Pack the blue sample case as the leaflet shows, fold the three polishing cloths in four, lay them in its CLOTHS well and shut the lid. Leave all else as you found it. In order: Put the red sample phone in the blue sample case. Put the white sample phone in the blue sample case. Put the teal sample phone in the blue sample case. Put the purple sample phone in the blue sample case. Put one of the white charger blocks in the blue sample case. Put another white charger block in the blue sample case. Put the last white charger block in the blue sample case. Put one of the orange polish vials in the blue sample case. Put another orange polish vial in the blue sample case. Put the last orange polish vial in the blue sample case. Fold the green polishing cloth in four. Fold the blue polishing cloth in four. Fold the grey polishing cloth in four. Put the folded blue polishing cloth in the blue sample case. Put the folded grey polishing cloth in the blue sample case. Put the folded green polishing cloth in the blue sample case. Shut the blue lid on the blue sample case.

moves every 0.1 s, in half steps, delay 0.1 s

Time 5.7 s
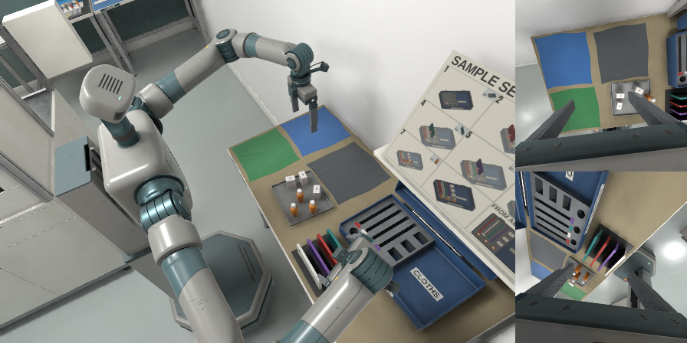C550 R516719342483586549428523435128e458680263 L507703473500600500540500408128e443645529

R502556544510534535500e518598541
R502548546510528533500e518586543
R500542544509524528500e516576541
R498534540507520524500e512564537
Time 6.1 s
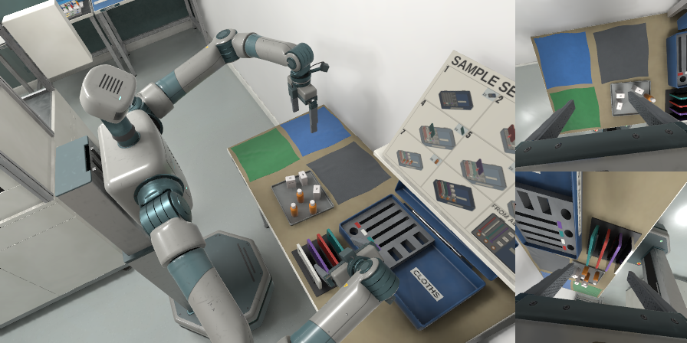C550 R517729349476578558413510451128e460697269 L508704473500600500540500408128e443646529

R496526534503516518500e512550533
R497518526501510514500
R497510516502506508500
hold
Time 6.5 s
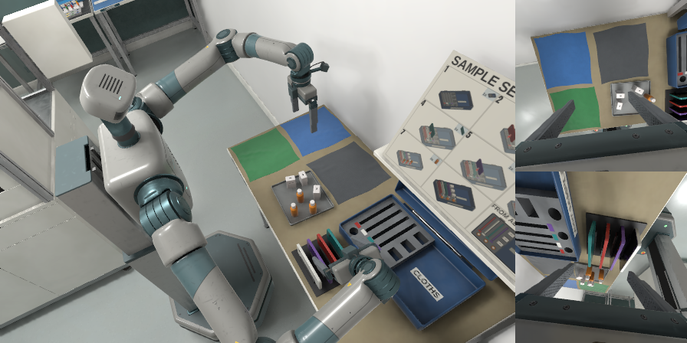C550 R517734355473574562409501459128e462706275 L507703473500600500540500408128e443645529

hold
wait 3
R496496502
R494496502
hold
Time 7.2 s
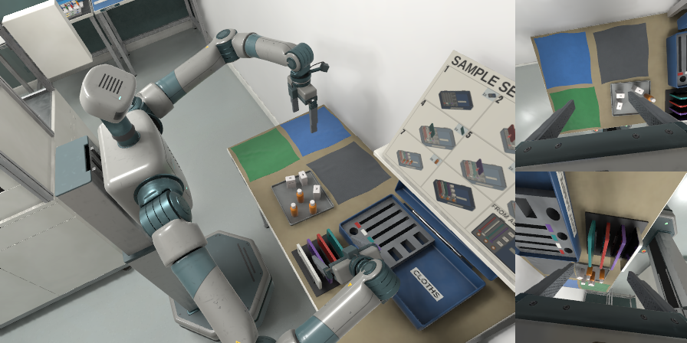C550 R517734355473573563408500460128e462707275 L507704473500600500540500408128e443645529

hold
hold
R496500502500500500460
R496502504500500500460
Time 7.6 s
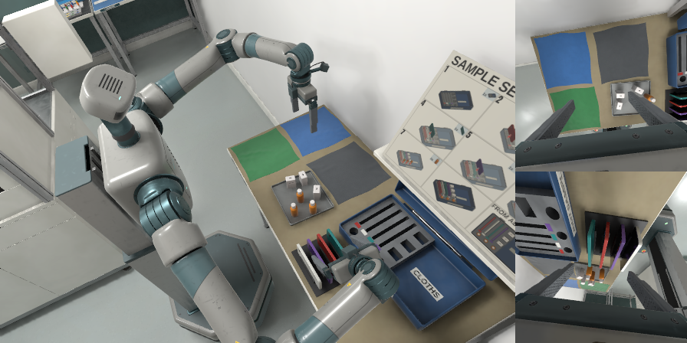C550 R516734355473573563408500460128e462707275 L507704473500600500540500408128e443645529

R494508506500500500460
R494512508500500500460
R492518510500500500460
R491520512500500500476
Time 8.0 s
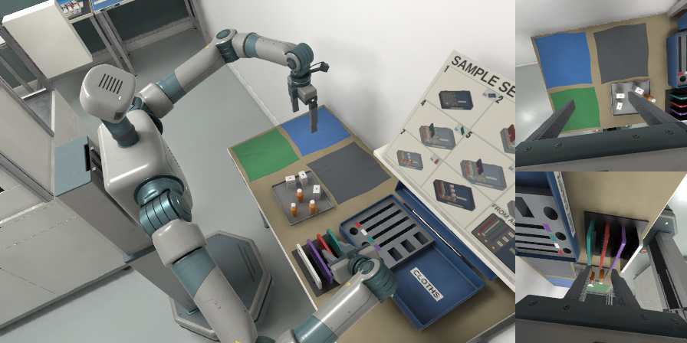C550 R516736356473573563408500460037e461707275 L507704473500600500540500408128e443645529

R491522514
R491522514
R491524512
R491524512
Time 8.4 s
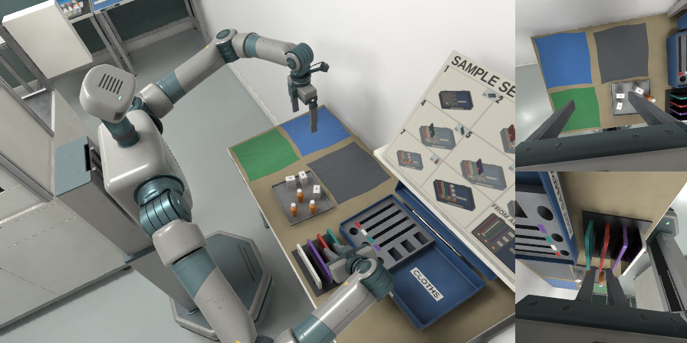C550 R515740358473573563408500460024e461710276 L507704473500600500540500408128e443645529

R491524512
R491524512
R492524510
R494524508
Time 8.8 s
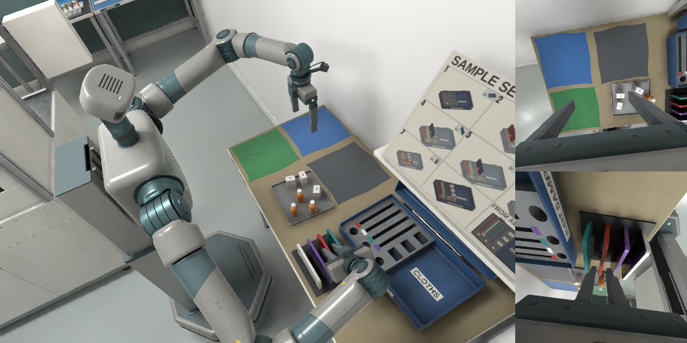C550 R514745360473573563408500460024e460712277 L507704473500600500540500408128e443645529

R494526508
R494526508
R494526506
R496526506
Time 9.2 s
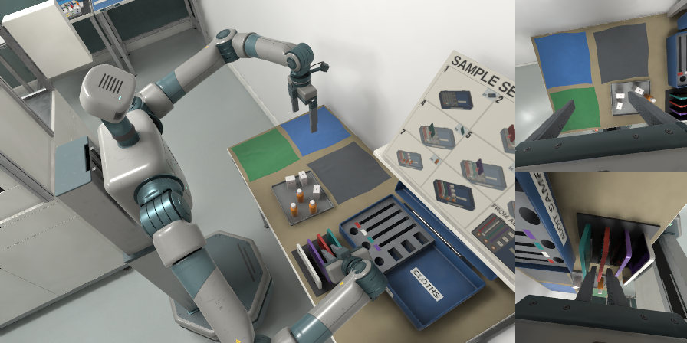C550 R513749361473573563408500460024e459714278 L507704473500600500540500408128e443645529

R496524506
R496520506
R496514504
R496510502
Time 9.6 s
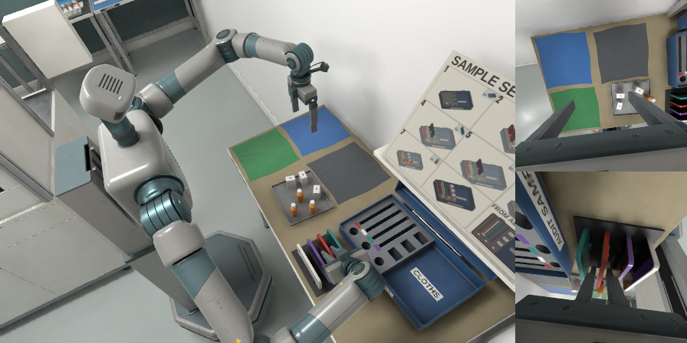C550 R513754362473573563408500460024e458716278 L507704473500600500540500408128e443645529

hold
hold
hold
hold
R498498502500500500476
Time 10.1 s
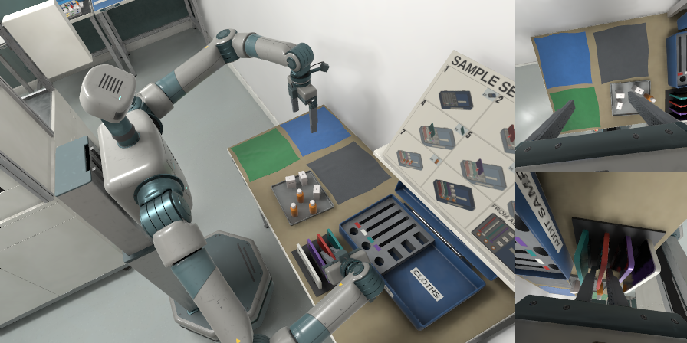C550 R513755362473573563408500460024e457717279 L507704473500600500540500408128e443645529

hold
hold
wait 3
R498486500
R498474500e508498502
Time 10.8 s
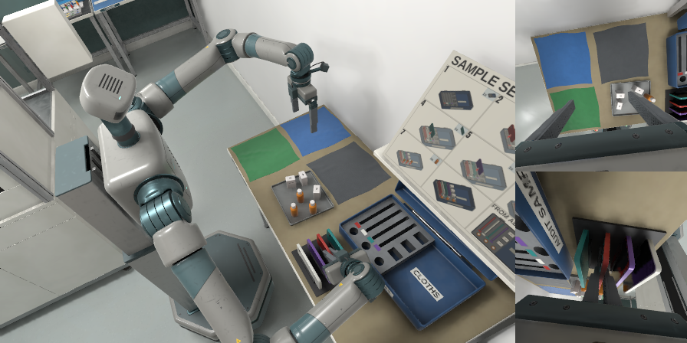C550 R513755362473573563408500460009e457717279 L507704473500600500540500408128e443645529

R498452500e512490501
R496436502
R496418502
R498408502
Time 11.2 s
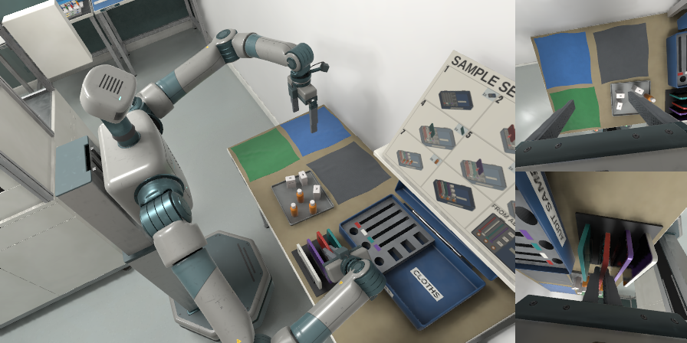C550 R513749362473573563408500460009e459715278 L508704473500600500540500408128e443645529

R500406502500502500500
R502416504500506500500
R505440510500514500500
R511466517502524500500
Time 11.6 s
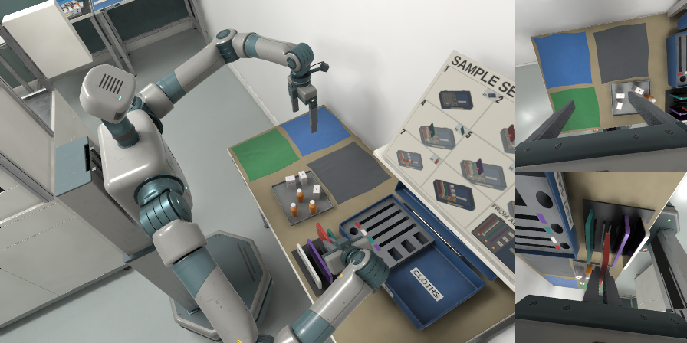C550 R513734362473573563408500461009e462709276 L507704473500600500540500408128e443645529

R515486521502530500500
R517494521502534500500
R517496521500534500500
R517496521500536498500e484512497
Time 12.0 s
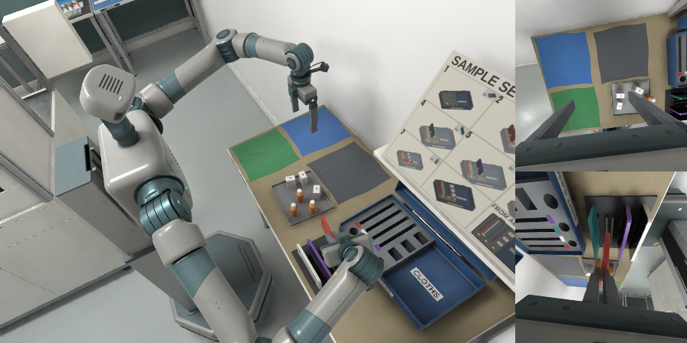C550 R516730365484573566403500476009e460708275 L507704473500600500540500408128e443645529

R519498521500536498500
R519500521500536500500
R519498521500534500500
R519498521500534500500
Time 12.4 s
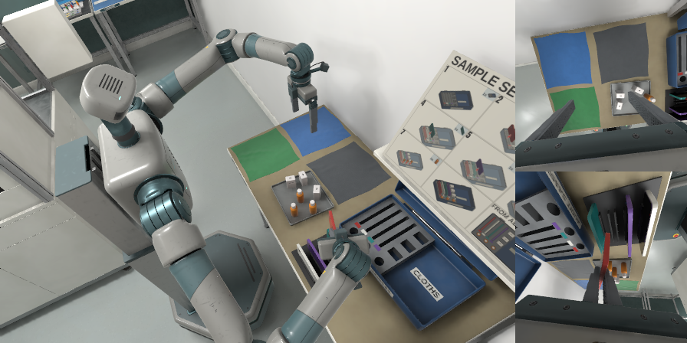C550 R520730369498573568400500497009e457709274 L507704473500600500540500408128e443645529

R519498519502534498500
R517498519502534498500
R517498519500534500500
R517498519500536500500
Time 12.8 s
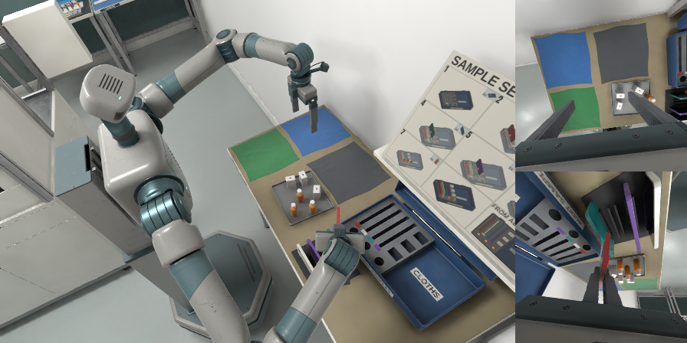C550 R523731372512573567402500518009e456711273 L508704473500600500540500408128e443645529

R519496519500536500500
R517498517500536498500
R517498517500534498500
R517498517500534500500
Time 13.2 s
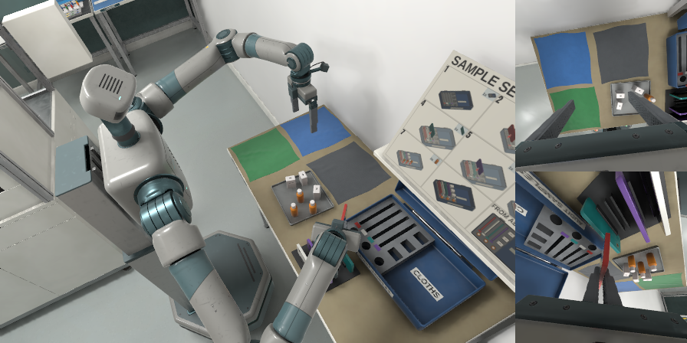C550 R527731375526573563408500538009e456712274 L507704473500600500540500408128e443645529

R517498517502534500500
R517498517500534500500
R515498517500534500500
R515498517500534500500
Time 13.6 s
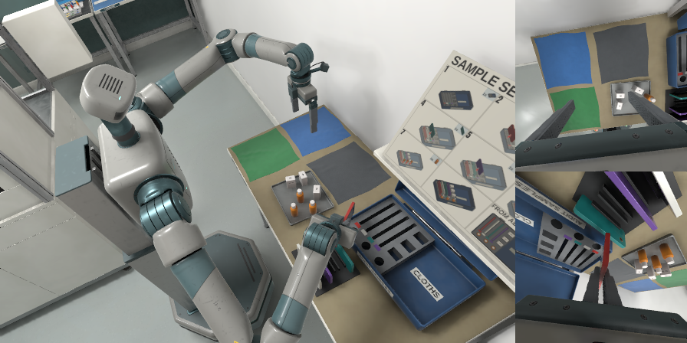C550 R531732378540573555419500558009e458717279 L507704473500600500540500408128e443645529

R515498515500536498500
R517498515500536498500
R515498515500536500500
R515498517500534500500
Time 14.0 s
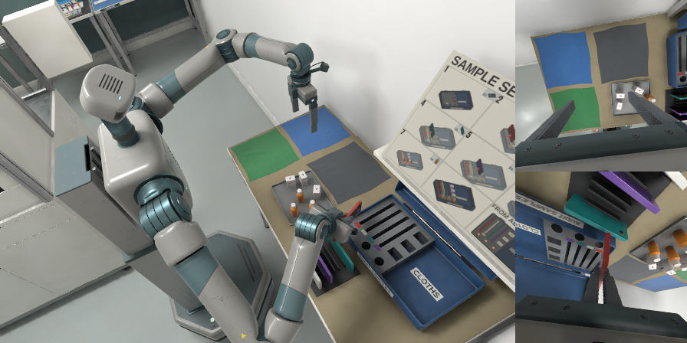C550 R534732381549573547431500572009e461721285 L507704473500600500540500408128e443645529

R515496517500534500500
R519498517500532498500
R529506519500528498500
R543516526500520500500
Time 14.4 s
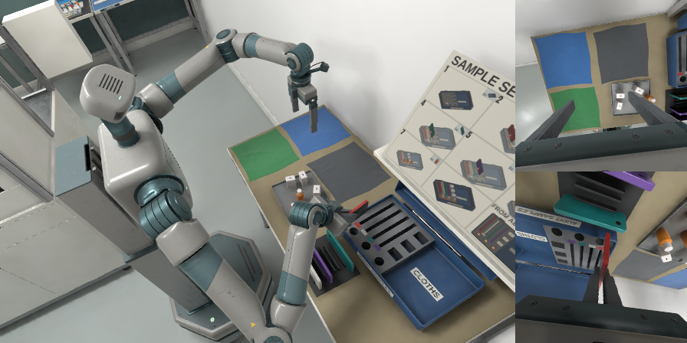C550 R537732383558573536447500585009e466727294 L508704473500600500540500408128e443645529

R560524533
R572530540
R578532540
R578530542
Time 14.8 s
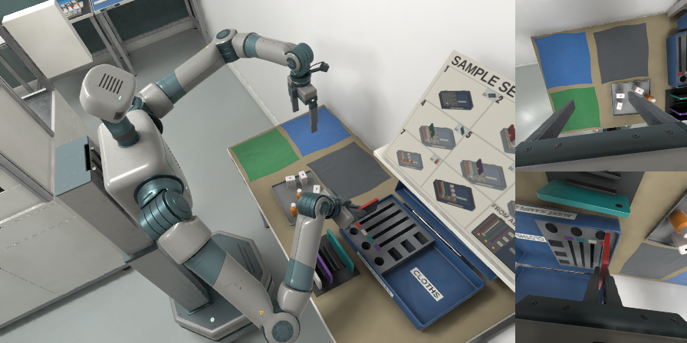C550 R547736388560574531455500589009e471731304 L507704473500600500540500408128e443645529

R572522540
R564518533
R545516524
R527514513
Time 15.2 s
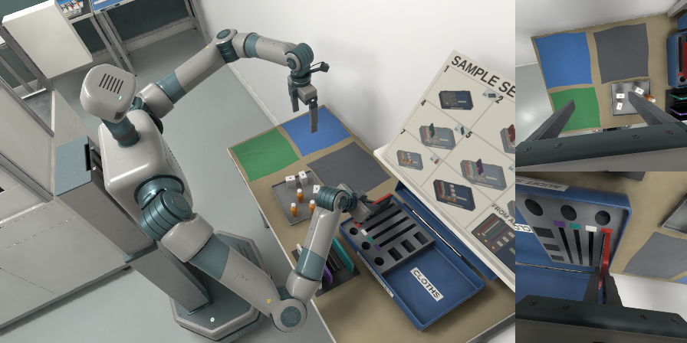C550 R560741395560574531455500589009e476732313 L508704473500600500540500408128e443645529

R510510506
R502502504
R498498502
hold
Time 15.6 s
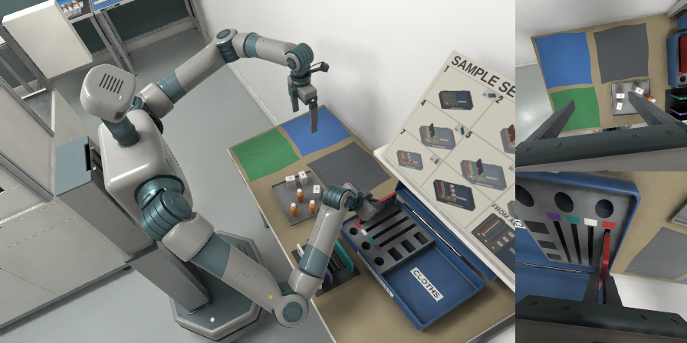C550 R563744397560573531455500589009e477733316 L507704473500600500540500408128e443645529

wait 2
R500498500500500498500
hold
R502502502
R502504504500500498500
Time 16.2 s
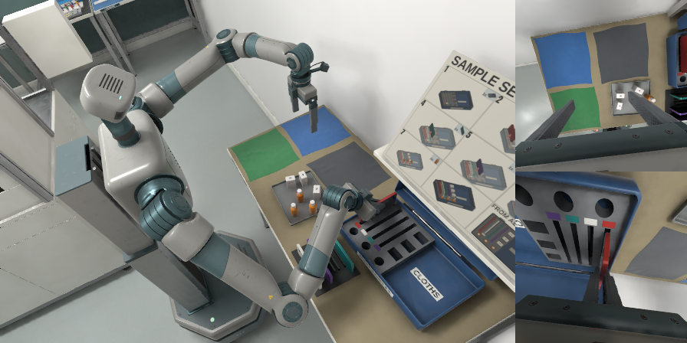C550 R564744397561573531455500589009e477733316 L507704473500600500540500408128e443645529

R502506504
R500508502
R500508502
R498510502
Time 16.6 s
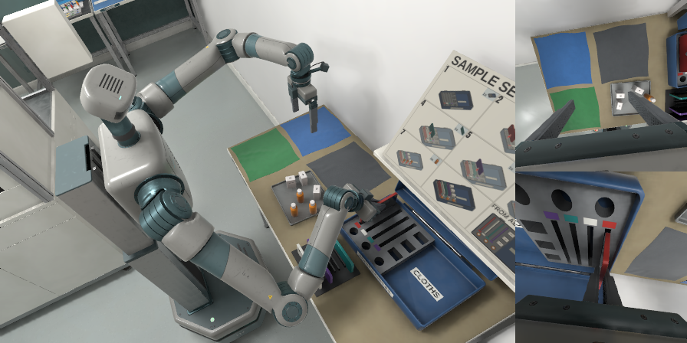C550 R565746397561573531455500589009e476734316 L508704473500600500540500408128e443645529

R498510502
R496510500
R496510500
R498510500
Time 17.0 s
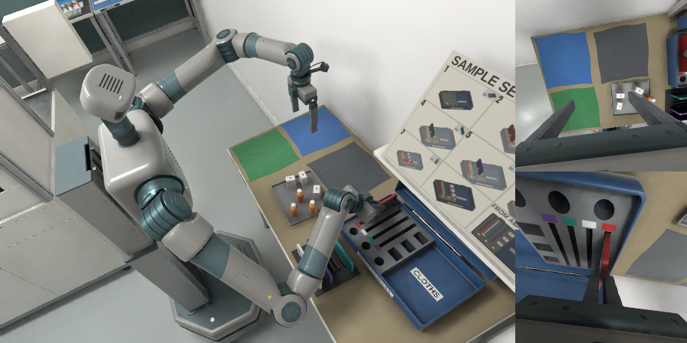C550 R565748398561573531455500589009e475734316 L507704473500600500540500408128e443645529

R498510500
R498510500
R498510502
R496510502
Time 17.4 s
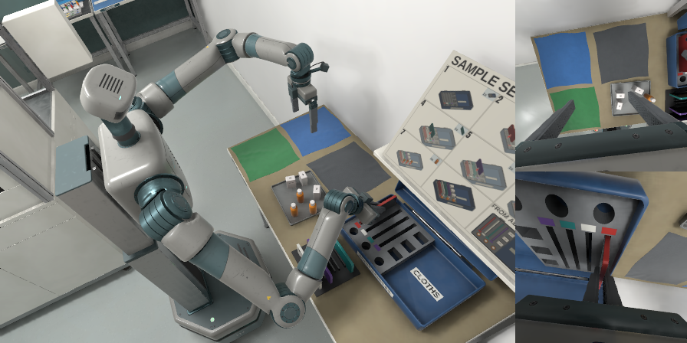C550 R565751397561573531455500589009e474735316 L507704473500600500540500408128e443645529

R496510502
R496510500
R498510500
R498510502
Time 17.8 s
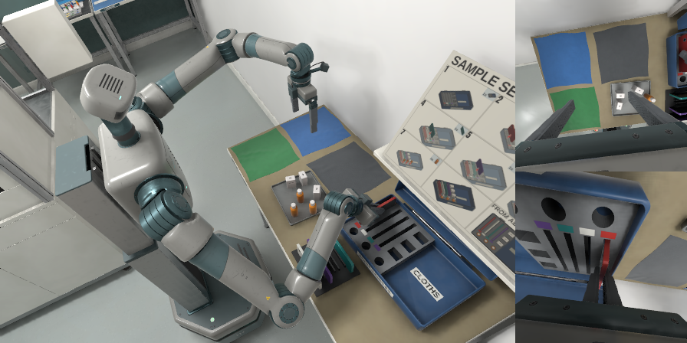C550 R565753397561573531455500589009e473736316 L507704473500600500540500408128e443645529

R498508502
R496506502
R496504500
hold
R498496500
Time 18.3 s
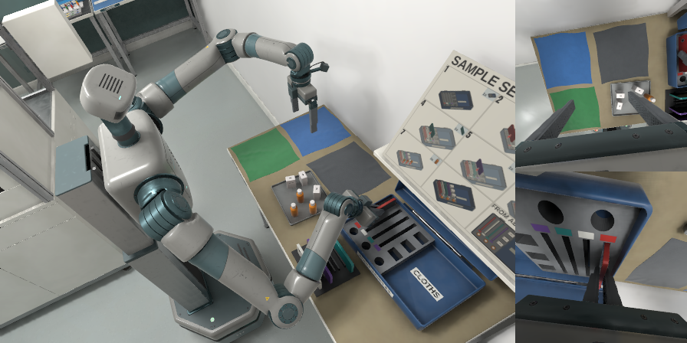C550 R565754397561573531455500589009e473737316 L507703473500600500540500408128e443645529

hold
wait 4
R498498502500500500515
hold
hold
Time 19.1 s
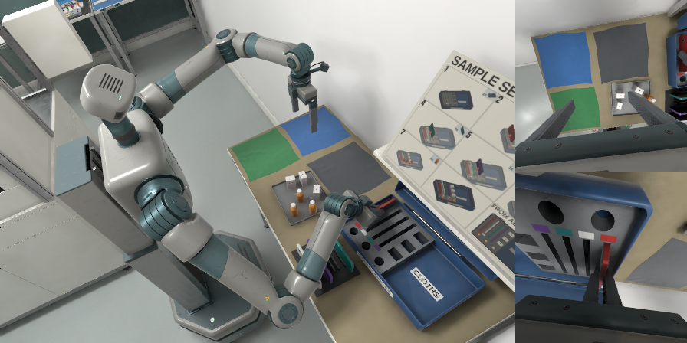C550 R565754397561573531455500589009e473737316 L507704473500600500540500408128e443645529

hold
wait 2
R492488498
R488476495
R480458493
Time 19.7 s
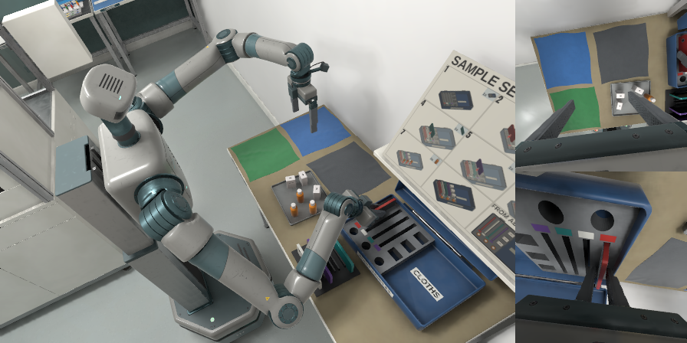C550 R564754397561573531455500589024e473737316 L508704473500600500540500408128e443645529

R475444489
R463438482
R451438477
R435450471
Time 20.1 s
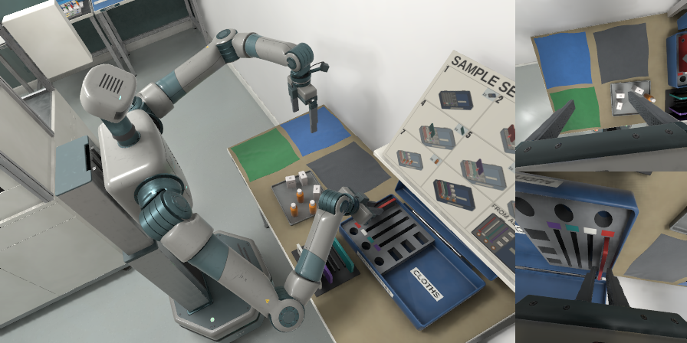C550 R560745395561573531455500589024e474734313 L507704473500600500540500408128e443645529

R426464464
R424478464500494500500
R432488466500486500500
R443494471500476500500
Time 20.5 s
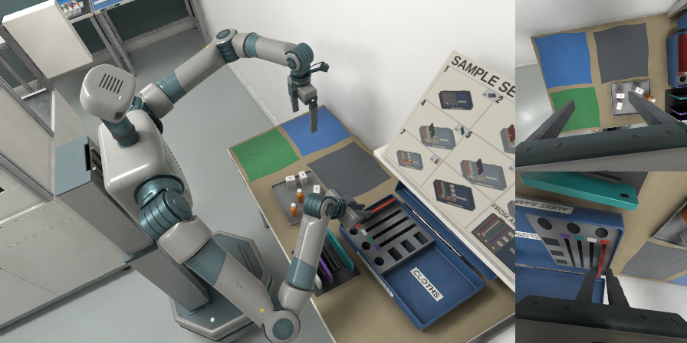C550 R548739389561572532453500588024e470732305 L507704473500600500540500408128e443645529

R453498474500470500500
R457498476500468500500
R457498476500466500500
R459498476500466500500
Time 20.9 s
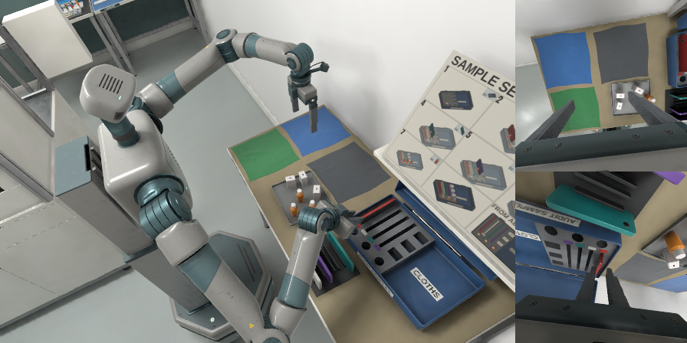C550 R540739384555572542439500579024e464727292 L507704473500600500540500408128e443645529

R459498476500466500500
R459498476500466502500
R457498476500464502500
R457498476500464500500
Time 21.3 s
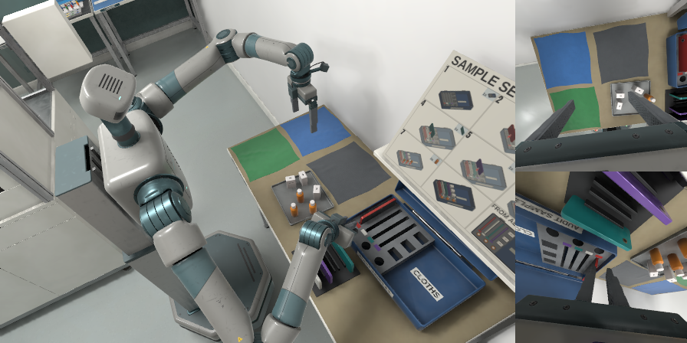C550 R533739379543573553423500563024e456716277 L507704473500600500540500408128e443645529

R457498476500466500500
R457498474500466500500
R459496474500466500500
R459496474500466500500
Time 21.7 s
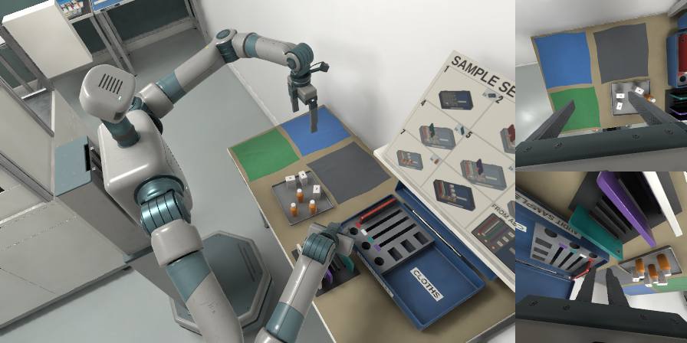C550 R526739375533573560412500548024e452709271 L507704473500600500540500408128e443645529

R457498474500466500500
R457498474500466500500
R455498474500466500500
R455496474500466500500
